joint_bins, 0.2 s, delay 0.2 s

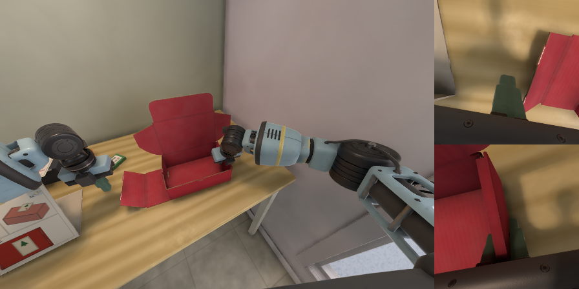R joints 102 23 -90 84 60 -67 52, 614 -72 23, 37 12 -92, 27 -96 -2, 10. L joints 95 60 -71 105 80 -93 58, 489 337 82, 1 0 -100, 26 -97 0, 0. Torso joints 406. Base. Camera 193 -8 518, 73 -7 -68, -10 -100 0

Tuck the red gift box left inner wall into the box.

128 128 128 128 128 128 128 20 117 124 125 123 119 140 127 0 128 128 128 128
